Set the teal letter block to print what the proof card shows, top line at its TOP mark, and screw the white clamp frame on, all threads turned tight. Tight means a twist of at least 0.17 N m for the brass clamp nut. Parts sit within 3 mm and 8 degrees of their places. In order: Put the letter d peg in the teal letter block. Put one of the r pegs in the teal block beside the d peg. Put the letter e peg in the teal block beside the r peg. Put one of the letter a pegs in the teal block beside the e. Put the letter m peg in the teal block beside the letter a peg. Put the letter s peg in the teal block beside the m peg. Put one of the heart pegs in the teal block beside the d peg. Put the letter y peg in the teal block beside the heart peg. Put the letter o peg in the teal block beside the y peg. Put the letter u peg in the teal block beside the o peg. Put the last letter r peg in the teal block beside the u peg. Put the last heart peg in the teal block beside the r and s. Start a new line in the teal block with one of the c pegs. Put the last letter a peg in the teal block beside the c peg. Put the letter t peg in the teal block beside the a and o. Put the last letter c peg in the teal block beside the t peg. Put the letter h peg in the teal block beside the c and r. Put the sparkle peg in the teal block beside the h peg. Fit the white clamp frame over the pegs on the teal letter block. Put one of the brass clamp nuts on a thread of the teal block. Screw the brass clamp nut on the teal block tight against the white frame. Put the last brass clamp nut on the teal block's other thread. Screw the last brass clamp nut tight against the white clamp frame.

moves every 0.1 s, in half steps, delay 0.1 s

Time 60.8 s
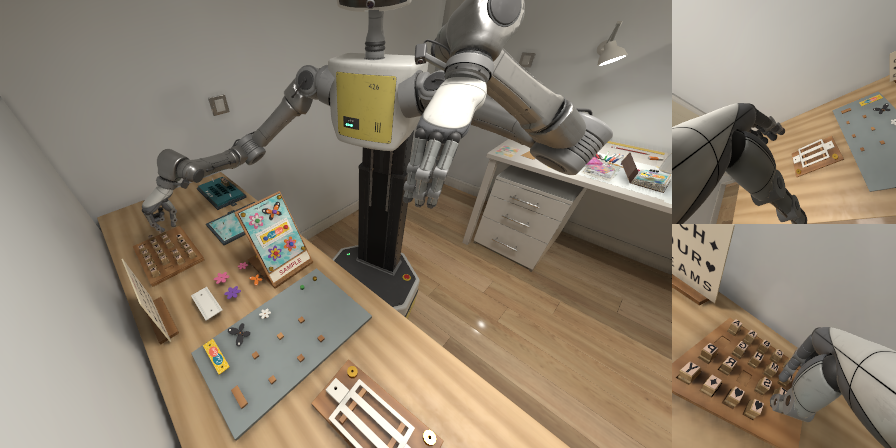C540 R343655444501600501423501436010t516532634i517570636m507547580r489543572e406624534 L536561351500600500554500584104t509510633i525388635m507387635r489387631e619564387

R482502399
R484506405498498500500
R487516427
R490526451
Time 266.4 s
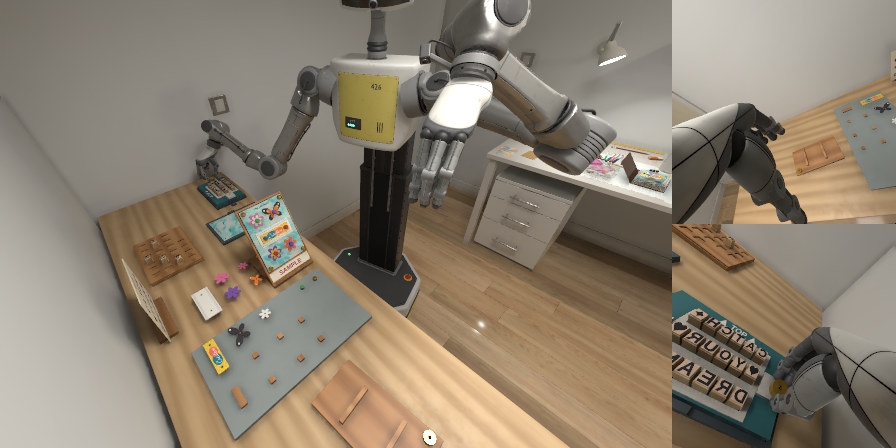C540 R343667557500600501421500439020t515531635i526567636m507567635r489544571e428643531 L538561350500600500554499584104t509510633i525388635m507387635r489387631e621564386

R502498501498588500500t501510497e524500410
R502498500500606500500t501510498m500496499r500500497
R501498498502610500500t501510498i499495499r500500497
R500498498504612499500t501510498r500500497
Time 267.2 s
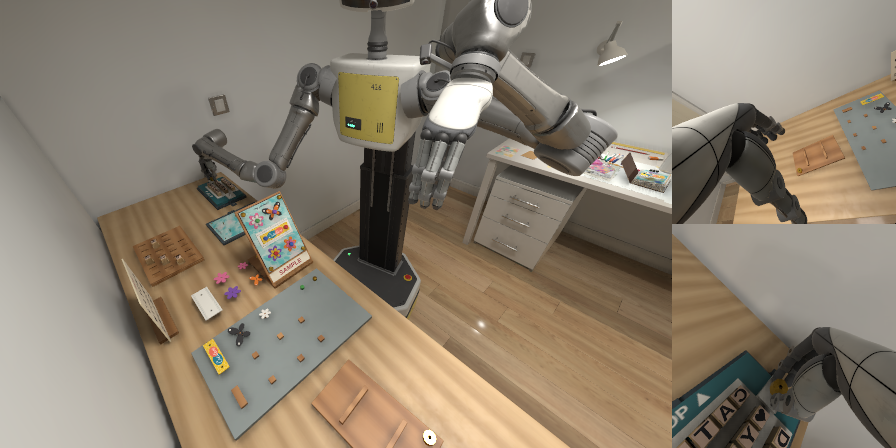C540 R343667557500600498425501566017t516533634i525567636m506567635r489544564e432633496 L538561350500600500554500584104t509510633i525388635m507387635r489387631e621564386

R498498500504610499500t500510498r500501498
R499498502504610499500t500509497
R499498502501610498500t500510497r499502499
R499498502501612498500t500510497m500496499
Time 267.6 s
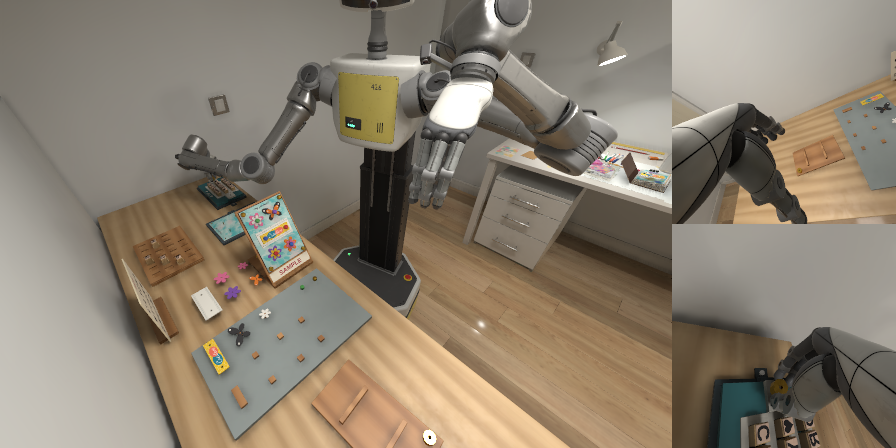C540 R343667557500600499497501600017t516533634i525567635m506567635r489545561e421623493 L538561350500600500554500584104t509510633i525388635m507387635r489387631e621564386

R499498502501610498500t500507498i500496499m500497499
R499496502500610500500t500503500i500499500m500499500r501499500
R499494502498604500500t500499500i500501500m500500499r501499501
R500494502498564499500m500500499
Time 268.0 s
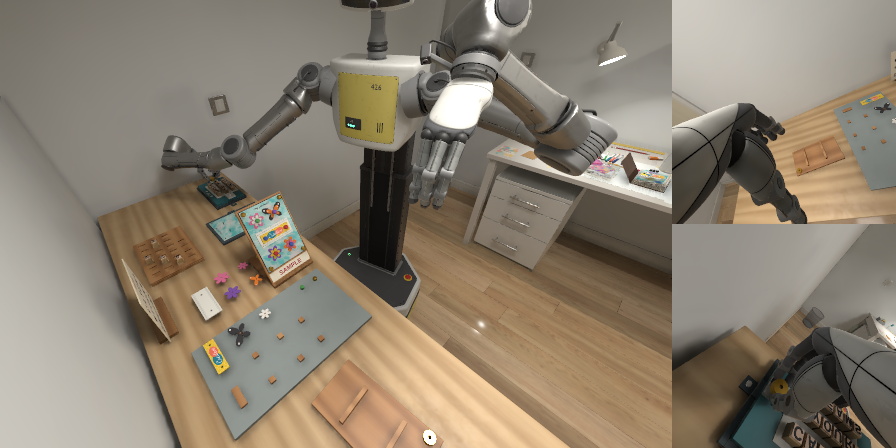C540 R343667557500600501572500569018t516533634i526567636m506567635r489547560e404610505 L538561350500600500554500584104t509510633i525388635m507387635r489387631e621564386

R500494502498522499500t500499500i499501500m500500499
R502496501t500499500m500500499
Rt500497500i500503500m500502500
R502496501500500500500t499495500i500507499m500505500r500499503
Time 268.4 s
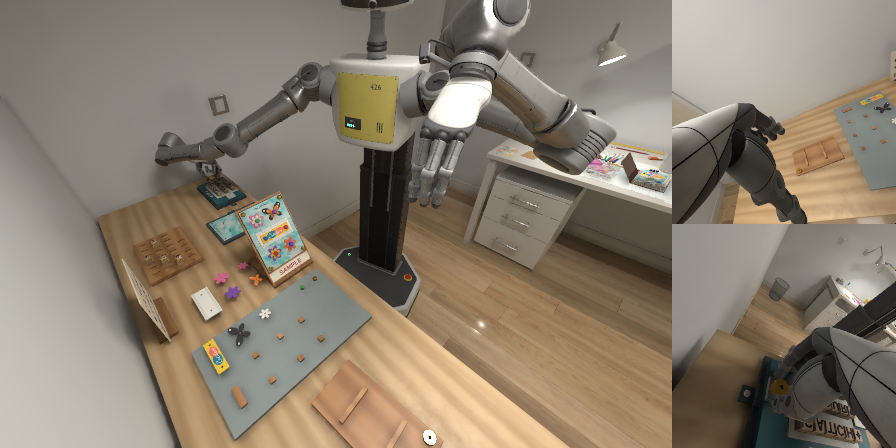C540 R343667557500600500589500546021t515532634i525569636m506570635r489546561e398604512 L537561351500600500554500584104t509510633i525388635m507387635r489387631e621564386

Rr500499506
R502498501i500503500r500499506
R502498501500494500500r500499506
R502498500500454500500r500499504
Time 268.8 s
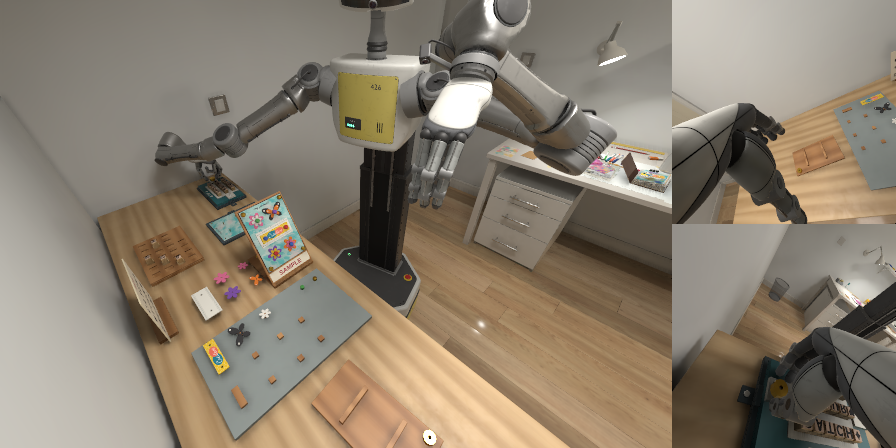C540 R343667557500600500589500546031t515527634i525575635m506574635r489545566e398604512 L537561351500600500554500584104t509510633i525388635m507387635r489387631e621564386

R502498500500412500500r500499503e559554426
R503496497500394500500m500500501
R504496499500390502500
R504498501502388501500
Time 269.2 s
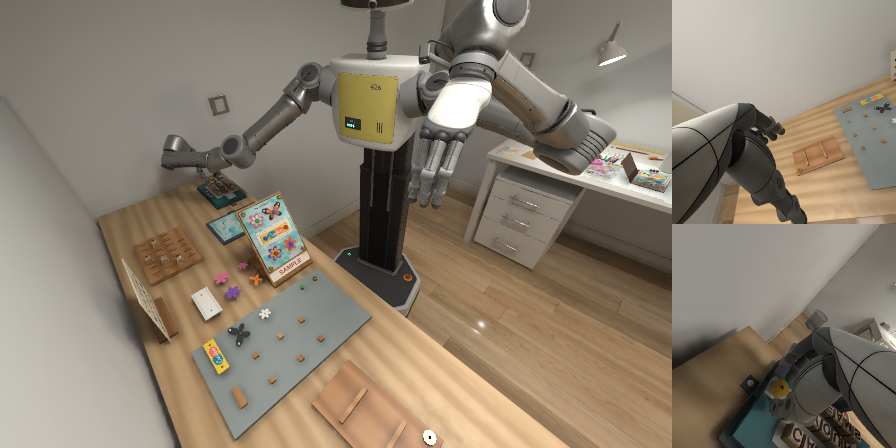C540 R342667557501600499553501585032t515527634i525575635m506575635r490544571e408613500 L537561350500600500554499584104t509510633i525388635m507387635r489387631e621564386

R504498501502390501500
R504498501502390501500e571546469
R502498501500390502500
R503498503500390502500
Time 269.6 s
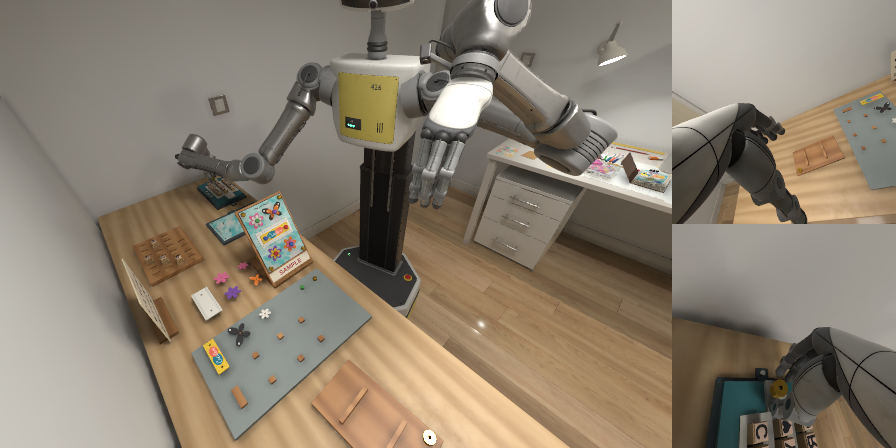C540 R343666557501600499472501596032t515527634i525575635m506575636r490543571e425626491 L538561350500600500554500584104t509510633i525388635m507387635r489387631e621564386

R503498503501390504500e534544531
R501498504501390504500
R501498504499390502500
R501498504498388500500
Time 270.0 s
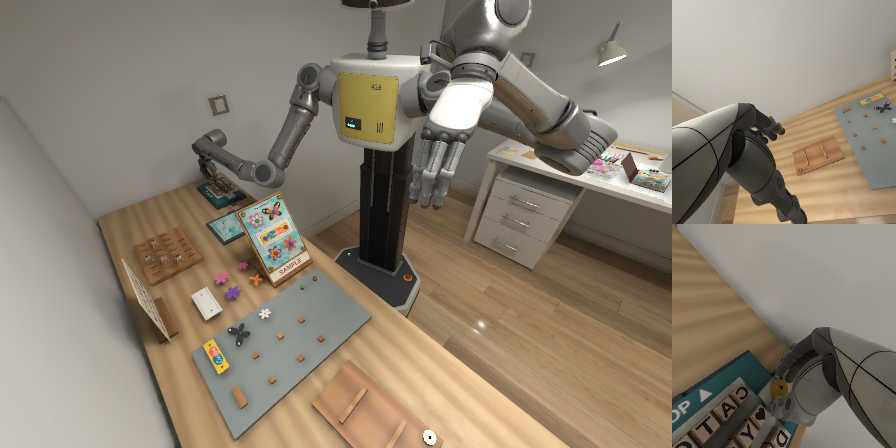C540 R343667557501600501411500545032t515527634i525575635m506575636r490543571e432635497 L538561350500600501554499584104t509510633i525388635m507387635r489387631e621564386

R501498504496388501500t500501500i500499500m500498500
R501498504496388501500t501505500i500495500m500494500e473516611
R501498506496396501500t501508500i500492500
R501498506496436501500t501509500i500495500m500494499
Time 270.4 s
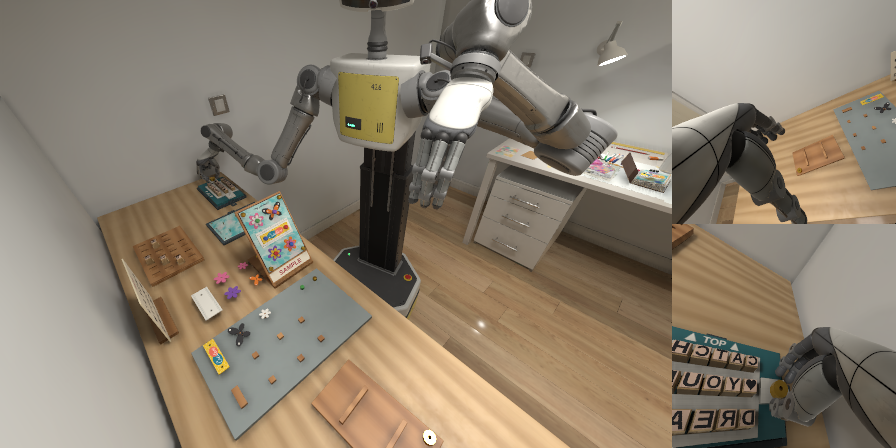C540 R343667557500600502407501464028t515528634i525573635m506572636r490543571e429642519 L538561350500600500554500584104t509510633i525388635m507387635r489387631e621564386

R503498503496478501500t500498500i500495500m500494500
R502498500t500500499i500499500m500499500
R502498500498508499500t500505498i500497499m500498499r500500499
R502500501498546499500t501510497i499496498m500497497r500500497
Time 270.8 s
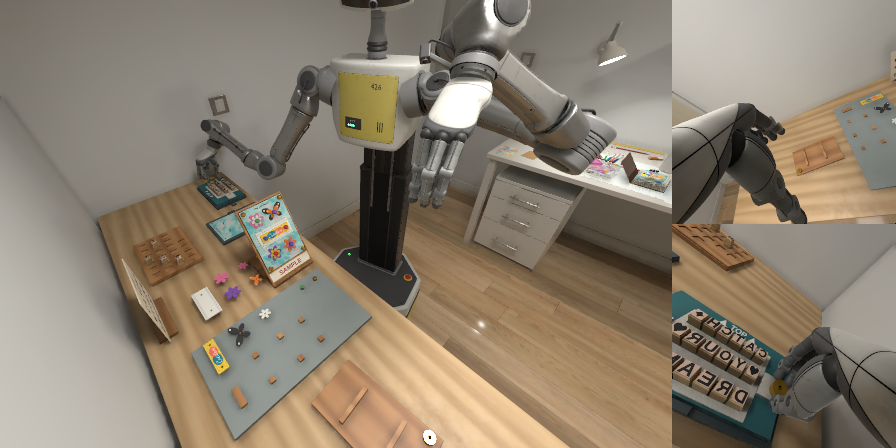C540 R343667557500600501421500439020t515531634i526567636m506567636r490543571e427641528 L538561350500600500554500584104t509510633i525388635m507387635r489387631e621564386

R502500501498586500500t500508499i499497499m500497498e525498408
R502498500500606502500t500508499i499497499m500497499r500500497
R501498498502610500500t500508498i499496499m500496499r500500497
R500498498504612499500t500509497i500495498r500500497
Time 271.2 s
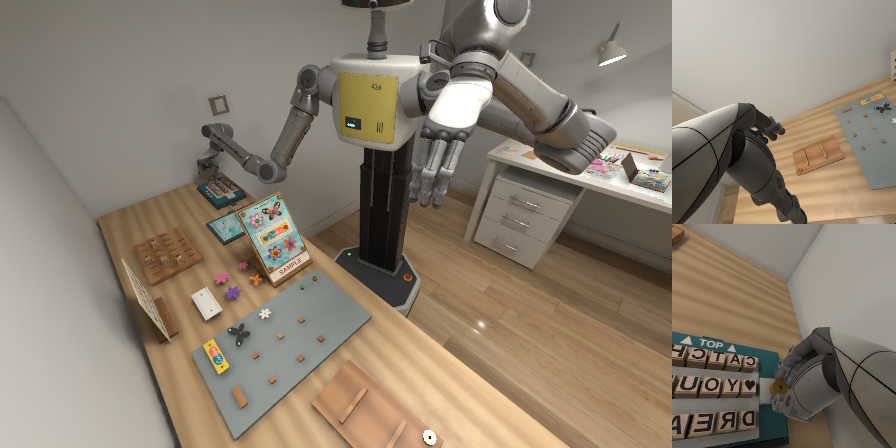C540 R343667557500600499401500488018t516533634i525567635m506567635r490544568e431640513 L538561351500600500553500584104t509510633i525388635m507387635r489387631e620564386

R500500500504612499500t500509497m500495498r500500497
R500498500504610499500t500509498i499495499r500501497
R500498500504610499500t500509498r500501497
R498498500504610499500t500509498
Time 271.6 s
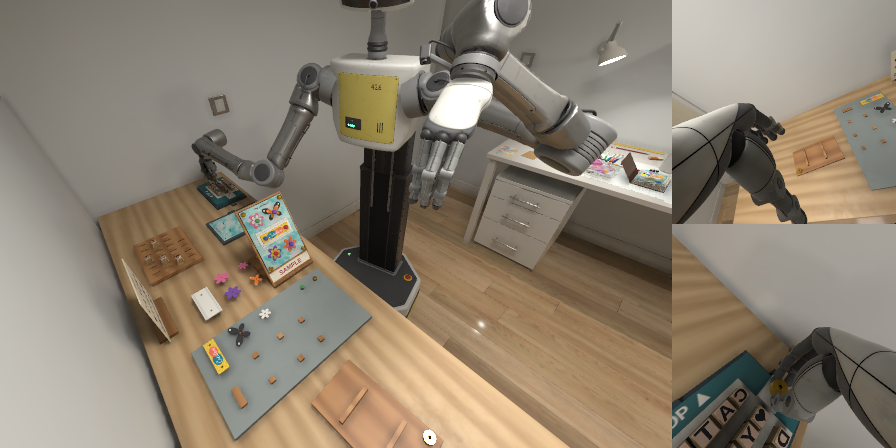C540 R343667557500600498425502566017t516533633i526567635m507567635r490544564e430631493 L538561350500600500554500584104t509510633i525388635m507387635r489387631e621564386

R498498500504610499500t500509497r500501498
R498498500504610499500t500509497
R499500502504610499500t500509497r499501499
R499498502501610498500t500508498r499501499
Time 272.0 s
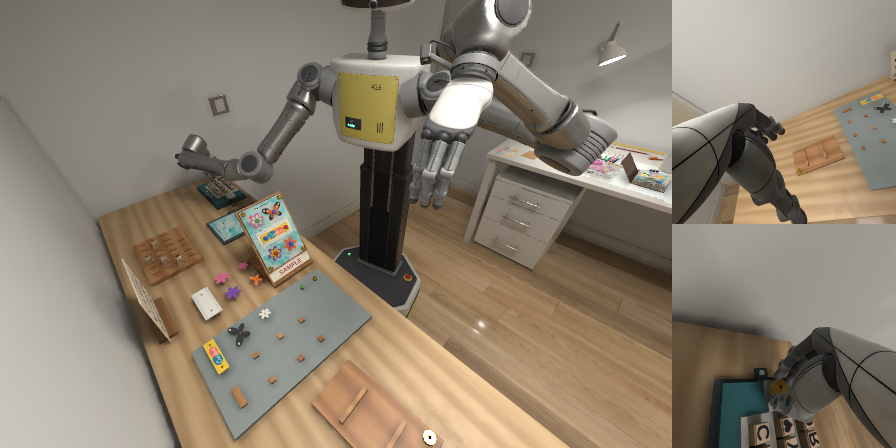C540 R343667557500600499498501600017t516534633i525567635m507567635r489545561e421621491 L538561350500600500554500584104t509510633i525388635m507387635r489387631e621564386

R499498502500610498500t500506499i500496499m500496499
R499498502500610498500t500502500i500499500m500499500r501500500
R499496502500602498500t500500499i500501500m500501500
R500496502500564498500t500499500
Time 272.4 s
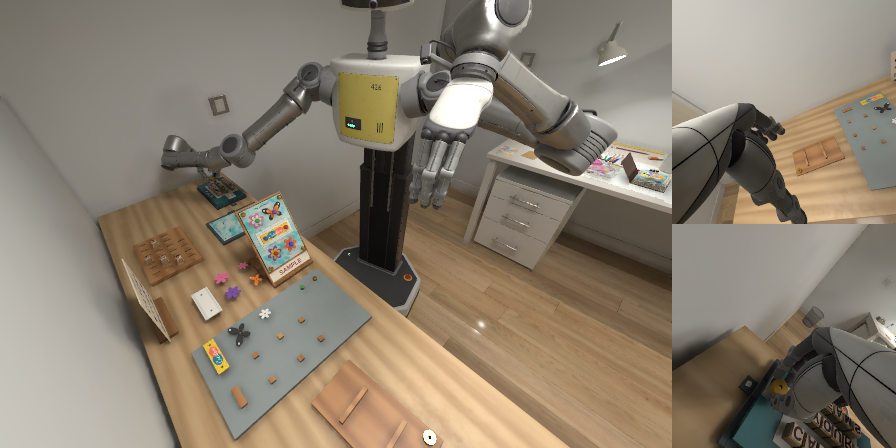C540 R343667557500600500572500569018t516533634i526567635m507567635r489546560e403609504 L538561350500600500554500584104t509510633i525388635m507387635r489387631e621564386

R500496502498524500500i500501500
R502496501t500499500i500501500m500500499
Rt500497500i499503500m500502500
Rt499496500i499504500m500504500
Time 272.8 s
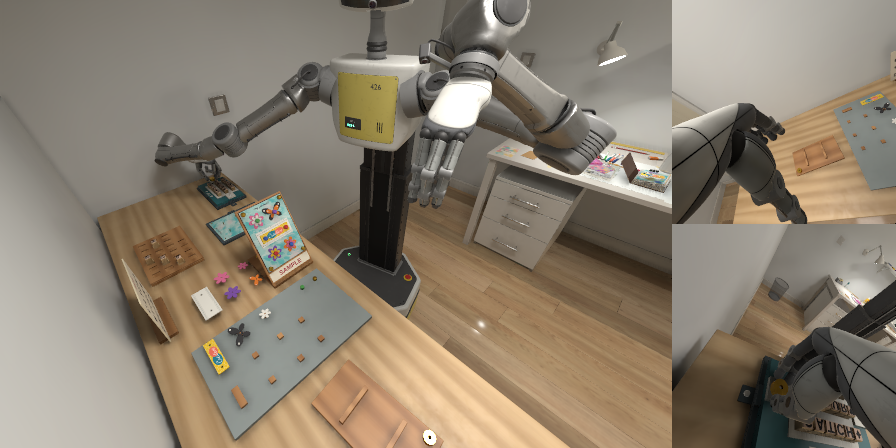C540 R343667557500600500589500546021t516532634i526569636m507570635r490546560e397603512 L537561351500600500554500584104t509510633i525388635m507387635r489387631e621564386

Rt500498500m500503500
R502498501500488500500t500499500i500503500m500503500r500498505
R502496501500454500500t500499501i501502500r500499506e527524457
R504496499500422500500t500498501r499499507
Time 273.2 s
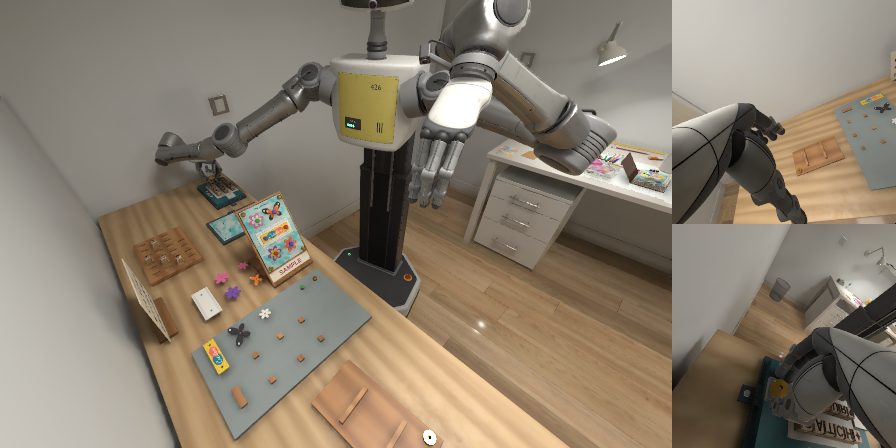C540 R342667557500600500587500549028t515529633i525573636m507573635r490545562e398604511 L537561351500600500554500584104t509510633i525388635m507387635r489387631e621564386

R503496497500410500500r500499506
R504496499502408501500
R504498501502406501500e573554444
R504498501502406501500r500500501
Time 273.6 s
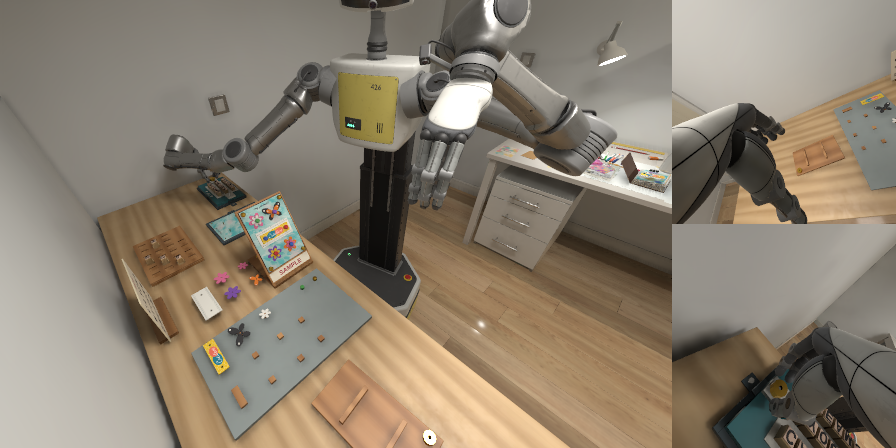C540 R343666557500600499542501591031t515527634i526575636m507574635r490543570e411615497 L537561350500600501554499584104t509510633i525388635m507387635r489387631e621564386

R502498501502408501500
R502500500502408501500
R502498500500406502500
R503498503500408502500
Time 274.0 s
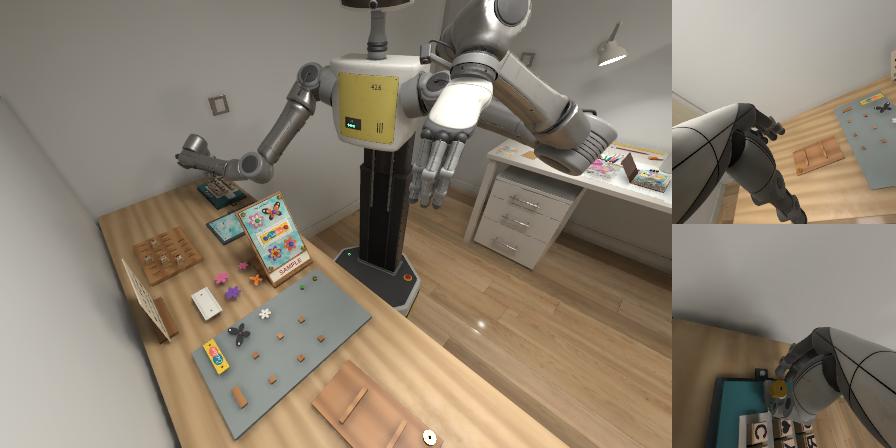C540 R343666557501600500473500596031t515527634i526575636m507574635r490543571e424624490 L538561350500600500554499584104t509510633i525388635m507387635r489387631e621564386

R503500503500408502500
R500500502500418502500t501503500i500496500m500498500
R500500502500454502500t501506500i500494500m500494500
R500500502498486500500i500494500m500491500
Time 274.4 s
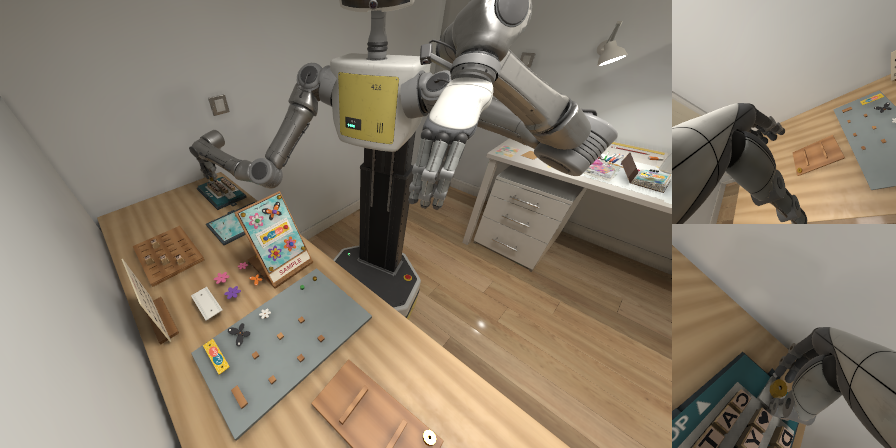C540 R343666557500600501419500559030t515528634i526574636m507574635r490543571e430630492 L538561350500600500554499584104t509510633i525388635m507387635r489387631e621564386

Rt501505500i500494500m500495500
R502500501498510500500t500500499i500494500
R502500501500542500500t501507498i499497499m500497498
R502502501500570500500t501514496i498495498m500493497r500500497
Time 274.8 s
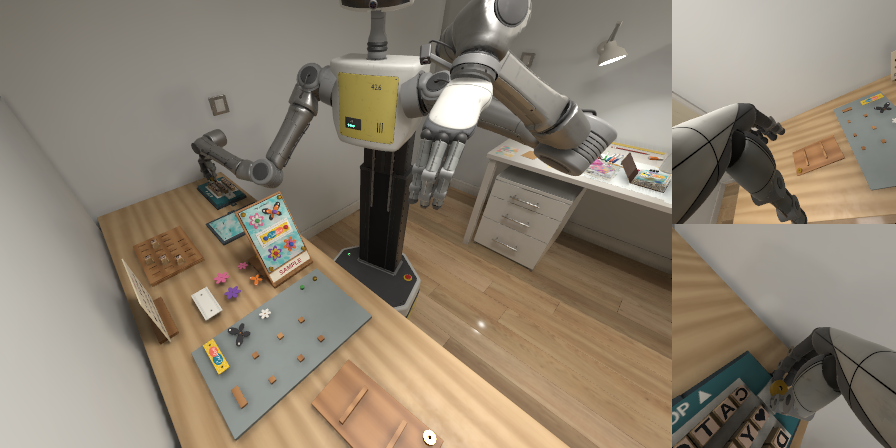C540 R343667557500600500417500556020t515532635i526567636m507568636r490543571e431631493 L538561350500600500554499584104t509510633i525388635m507387635r489387631e621564386

R500500500500582500500t502520494i498491496m500490495
R500500500502584500500t501519494m499489495r500500497
R500500502502584500500t501518494i498490496r500500497
R500500502502584500500t501518494r500500497
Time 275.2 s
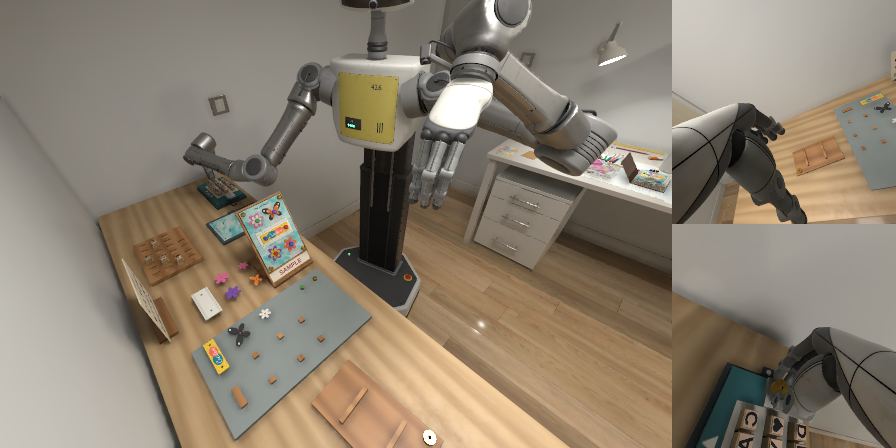C540 R343667557500600499461501592016t516535634i526566635m507568635r490543568e426624488 L538561350500600500554500584104t509510633i525388635m507387635r489387631e621564386

R500500502500584500500t501517494r500500497
R500498502500580500500t501517494r500501497
R500498502500568498500t501517494r500501497
R502498501500560498500t500516495m500490496r500501497
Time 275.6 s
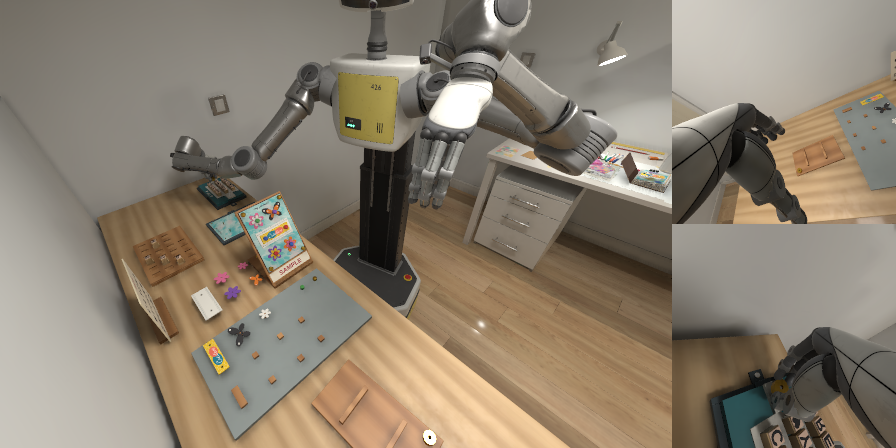C540 R343667557500600500522500598016t516535633i525567635m506568635r490544564e416617493 L538561350500600500554500584104t509510633i525388635m507387635r489387631e621564386

R502498501500556500500t500511497i499494498m501493497
R502498501500556500500t500512496i499493498m500492497r499501498
R502498501498554500500t500514496m500491497r499502499
R500498502498554500500t500517494i498492497m499490496
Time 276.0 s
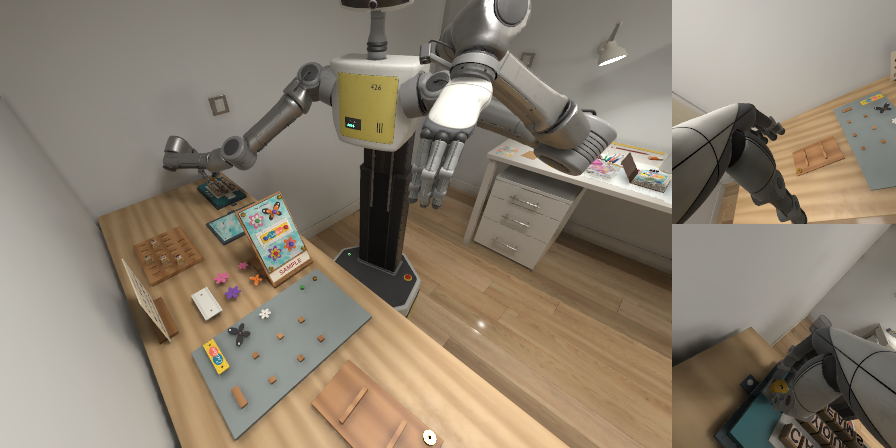C540 R343667557500600501561499579017t516534634i526566635m507568635r489545561e406611501 L538561350500600500554500584104t509510633i525388635m507387635r489387631e621564386

R502498500498556500500t500519494i498491497m500489496
R504498499498548499500t500512496i499495498m500493497
R504496499498528499500t500502500i500499500m500498500
Rt500499500i500501500m500501500r500499500
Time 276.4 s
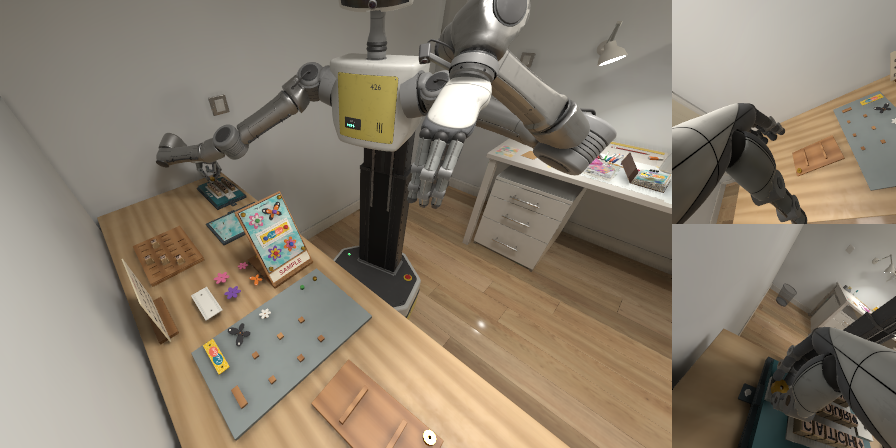C540 R343667557500600500587499550016t516535633i526566635m507568635r489547560e398604511 L537561351500600500554500584104t509510633i525388635m507387635r489387631e621564386

Rt500499500
R502496501t500499500i499501500m500501500
Rt500499500m500501500
R502496501500488502500t499496500i500503500m500504500
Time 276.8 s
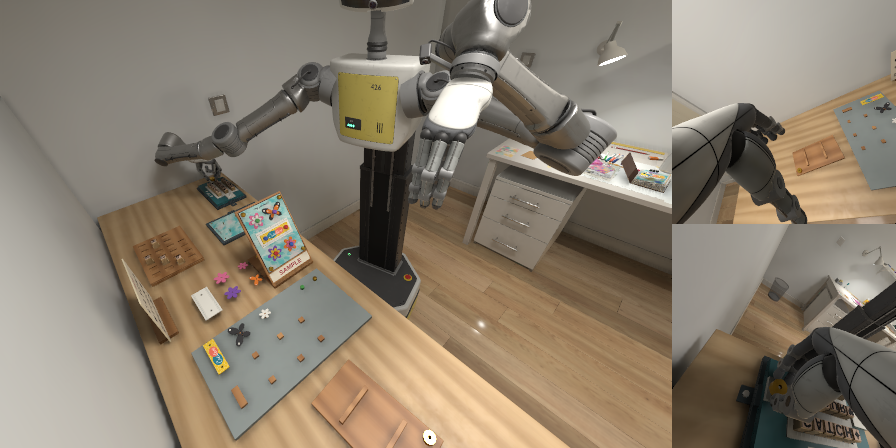C540 R343667557501600500589499546020t516533634i526568635m507570635r489546560e397603512 L538561350500600500554499584104t509510633i525388635m507387635r489387631e621564386

R502496501500454502500t499495500i500506500m500505500r500499504e528522452
R502498500500422500500r500499506
R503498497502410500500r500499506
R504498499502412501500r500499506
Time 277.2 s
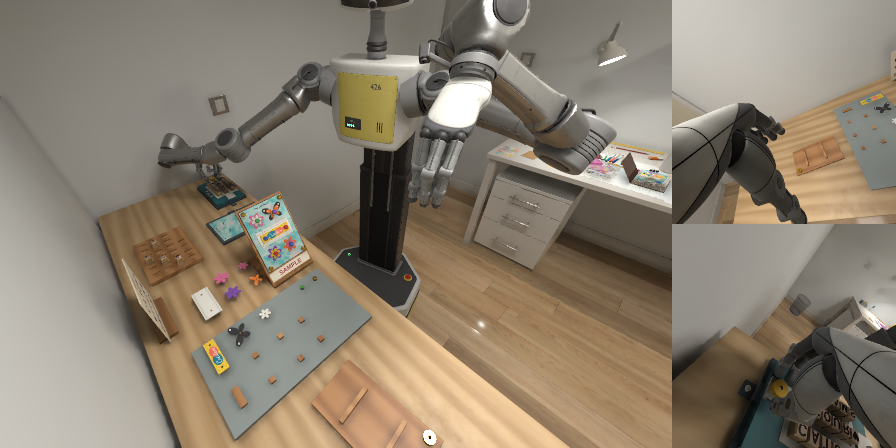C540 R343667557500600499570500571030t515528634i526573635m507574635r489545564e403607503 L537561351500600500553500584104t509510633i525388635m507387635r489387631e621564386

R502500501502422501500r501499505e560544449
R502500501502442501500
R502500500502470500500
R500500500500490500500r500500501
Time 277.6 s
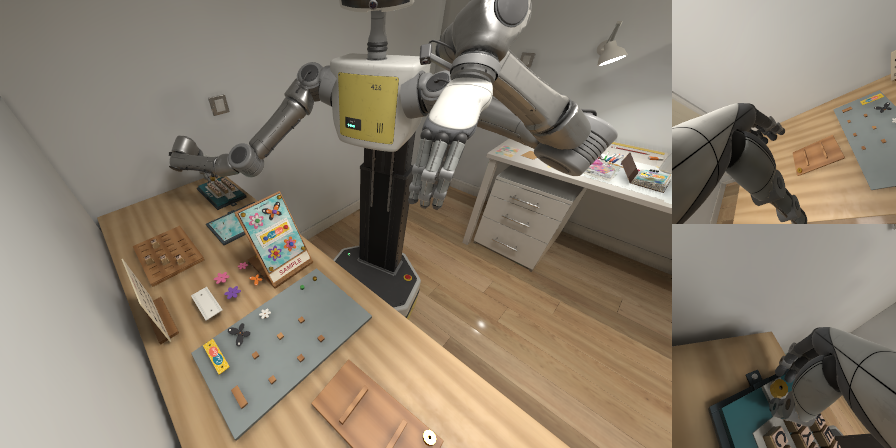C540 R343667557500600500521500598031t515527634i526574635m507575635r490543571e415617493 L538561350500600500554500584104t509510633i525388635m507387635r489387631e621564386

hold
Rt500501500i500498500m500497500
R502498501t501505500i500495500m500494500
Rt501508500i500492500m500491500
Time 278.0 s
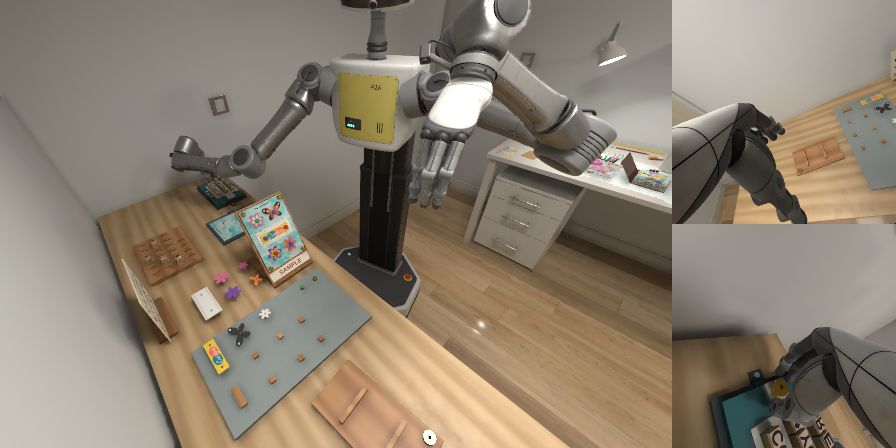C540 R343667557500600500517500599030t515527634i526574635m507574635r490543571e416617492 L538561350500600500554500584104t509510633i525388635m507387635r489387631e621564386

Rt501509501i500496501m500495500
Rt500503500i499495500m500499499
Rt500501499i499499499m500497498
Rt501509496i499495498m500493497r500500498
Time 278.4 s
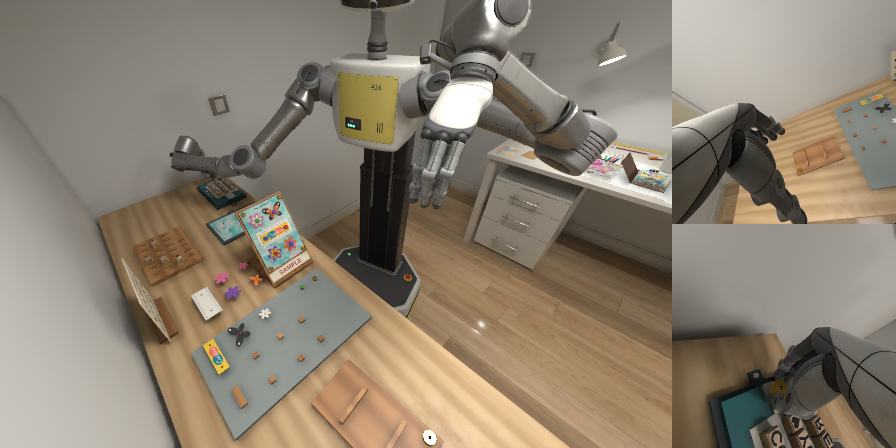C540 R343667557500600500517500599019t516533635i526568636m507569636r490543571e416617492 L538561350500600500554500584104t509510633i525388635m507387635r489387631e621564386

Rt501515495i499493497m499490497r500500497
Rt501514496i499493498m499491497r500500497
Rt501513496r500500497
Rt501513496r500500497
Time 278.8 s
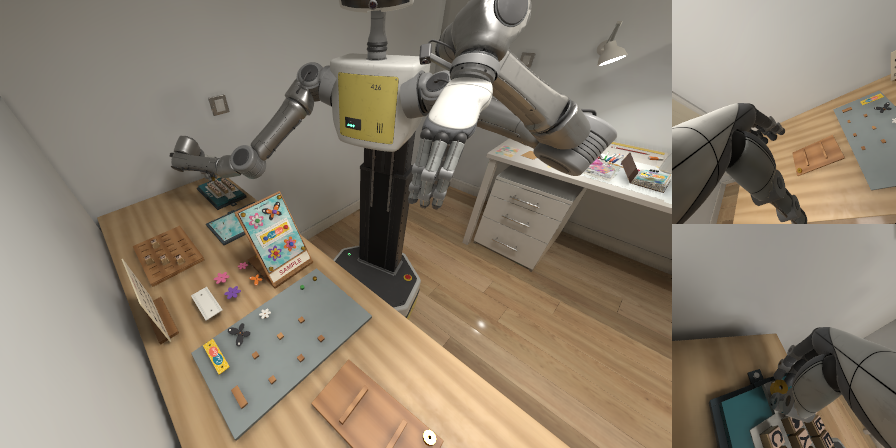C540 R343667557500600500517500599017t516534634i526567635m506568635r490544569e416618492 L538561350500600500554500584104t509510633i525388635m507387635r489387631e621564386

Rt501513496m500492497r500500497
R502498501500506500500t500513496r500500497
R500498502500524500500t500513496r500501497
R500500502500542500500t500513496r500501497
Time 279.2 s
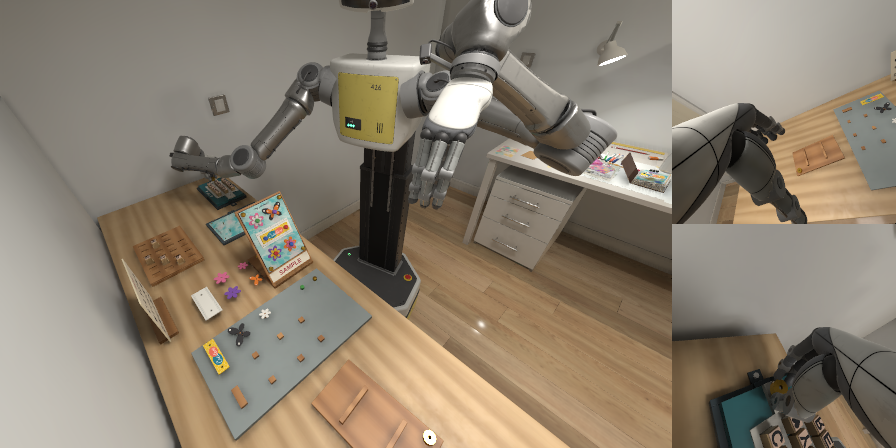C540 R343667557500600500519500598017t516534634i526567635m507568635r490544565e416617492 L538561350500600500554500584104t509510633i525388635m507387635r489387631e621564386

R500500502500550500500t500513496r500501497
R502498501500550500500t500512496
R502498501500548500500t500513496r499501499
R502498501500542500500t500513496r499502499
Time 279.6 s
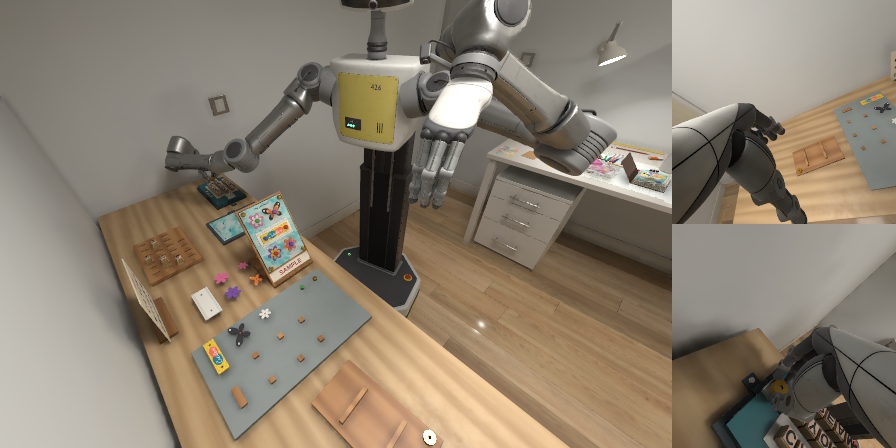C540 R343667557500600500551500586016t516534633i526566635m507568635r490545561e409613498 L538561350500600500554500584104t509510633i525388635m507387635r489387631e621564386

R502498501498524500500t500514496m500491497
Rt500516495i498493498m500490496
Rt501518494i498492497m499489495
Rt501519494
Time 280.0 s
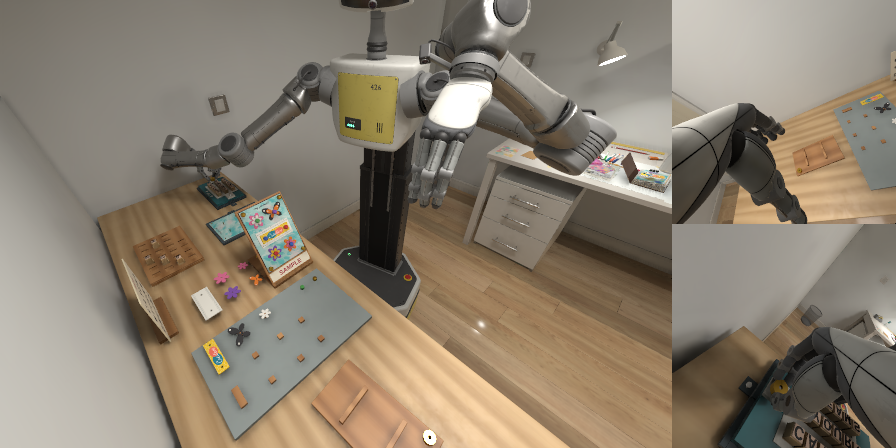C540 R343667557500600500566500575017t516534633i526566635m507568636r489547560e404609502 L537561351500600500554500584104t509510633i525388635m507387635r489387631e621564386

R502500500500506500500t500519494
R502500500500526500500t500519494
R502498501500542498500t500518494
R502498501500548498500t500518494
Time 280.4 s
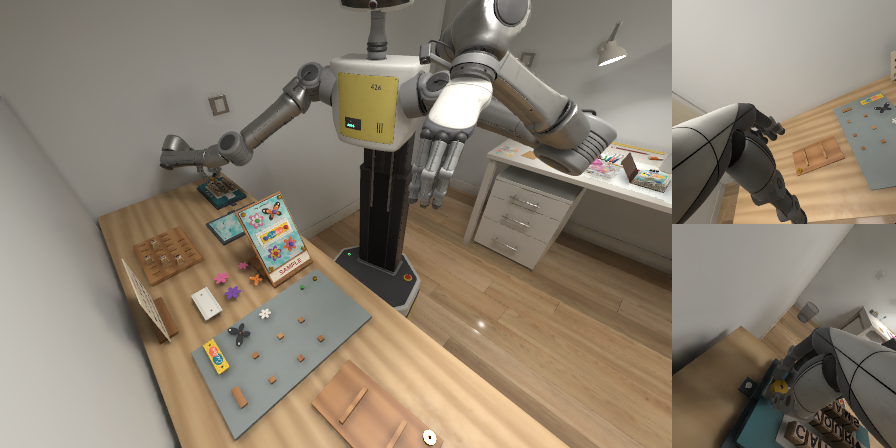C540 R343667557500600500572500569016t516535633i526566635m506568635r489547560e403608504 L538561350500600500554500584104t509510633i525388635m507387635r489387631e621564386

R504498501500542500500t500518494
R504498499498524500500t500518494m500489496
R504498499498508500500t500518494
Rt500518494
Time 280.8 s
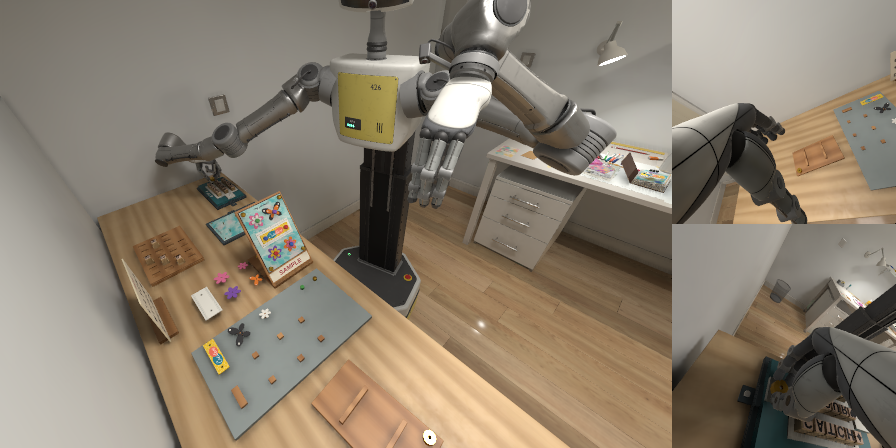C540 R343667557500600501589500547016t516535633i526566634m506568635r489547560e397603511 L537561351500600500554500584104t509510633i525388635m507387635r489387631e621564386

Rt500518494
Rt500512496i499495498m500493497
R502498500t500503499i500499499m500498499
Rt500499500i500501500m500501500
R502496501
R502494501500486500500t500499500i500501500m500501500
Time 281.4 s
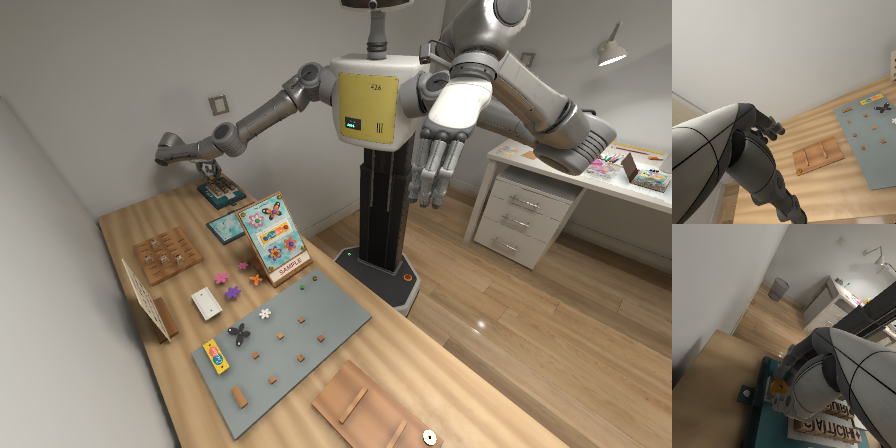C540 R343667557500600500589500546019t516533633i526568634m506569636r489547560e397603512 L537561351500600500554500584104t509510633i525388635m507387635r489387631e621564386

R502494501500446500500e533526447
R502494500500408500500t499497500i500503500m500503500
R503494497500392502500t499493500i500507500m500508499r500498504
R504492499500390502500i499507500m500508499r501497507e585560426
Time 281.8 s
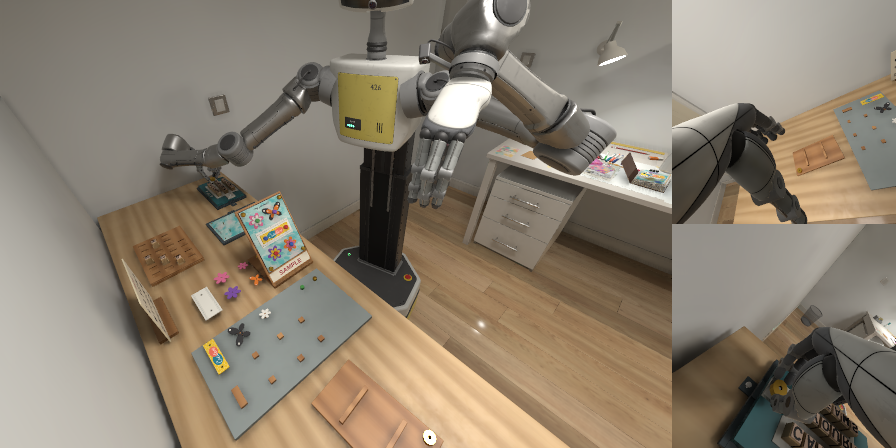C540 R342666557501600499558501582023t515531634i526570634m506571636r489547560e404608502 L537561350500600500553499584104t509510633i525388635m507387635r489387631e621564386

R502492501502388501500i499505501m500504500r501497507e582552439
R503494503502390501500t500498501r500499506
R502496501502390501500r500500504
R500494502503390503500r500500503
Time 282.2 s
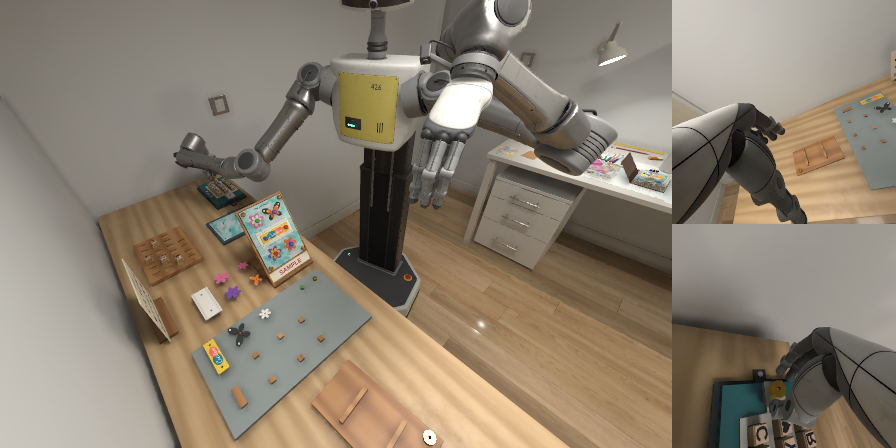C540 R343665557501600499479502598035t514525634i525576635m506577635r489543569e421620489 L538561350500600500554500584104t509510633i525388635m507387635r489387631e621564386

R501494504501390504500
R503494503500390502500
R501494504500390502500
R499494504499390502500
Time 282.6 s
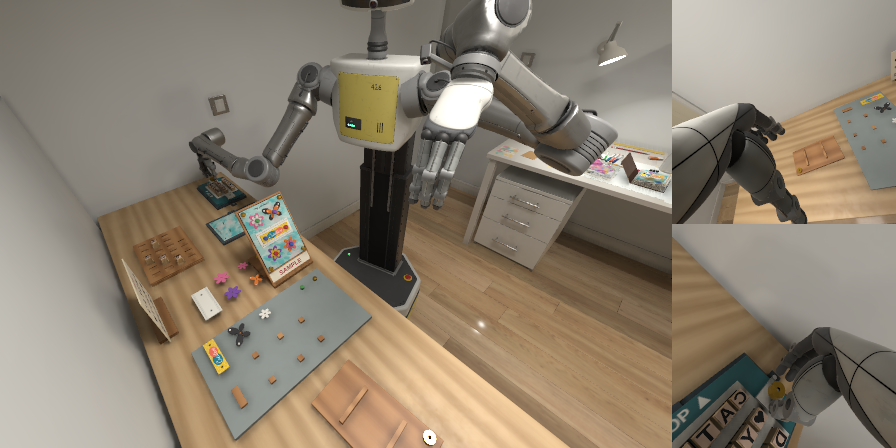C540 R343665557501600500414501550035t514525634i525576635m506577635r489543571e428627490 L538561350500600501554499584104t509510633i525388635m507387635r489387631e621564386

R499492504499388502500
R501492504496388501500
R501494504496388501500
R501488504496402501500e465502597
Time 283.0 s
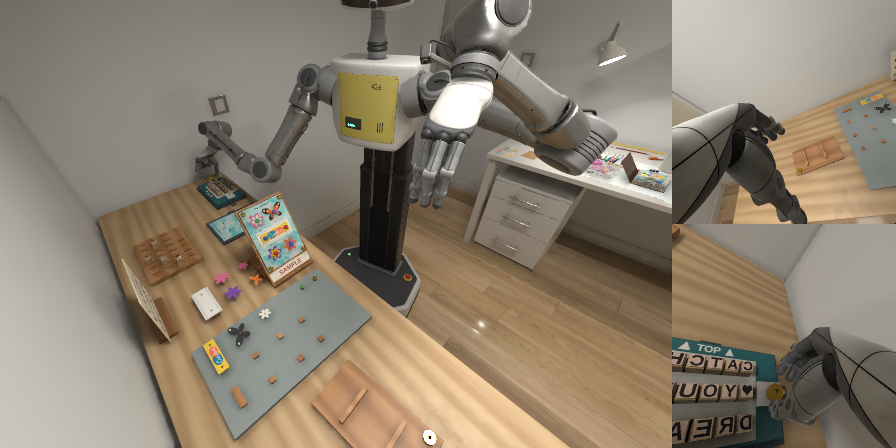C540 R343664557500600502405501470035t514525634i525576635m506577635r489543571e426636509 L538561350500600500554500584104t509510633i525388635m507387635r489387631e621564386

R501472504496444501500e467488553
R503452497496478501500e475484514
R511438485496486499500e477482497
R518434473498482499500
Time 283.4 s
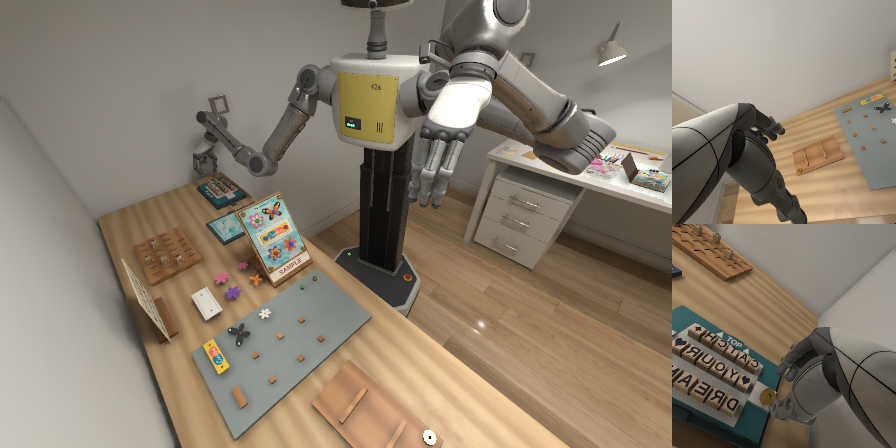C540 R343657556500600501423500437035t514525635i525576635m506577635r489543571e420635522 L537561351500600500554500584104t509510633i525388635m507387635r489387631e621564386

R523434466500480500500e518524549
R527440457500478500500e554560625
R534450451498476499500e555550643
R534458453496478499500e535520611
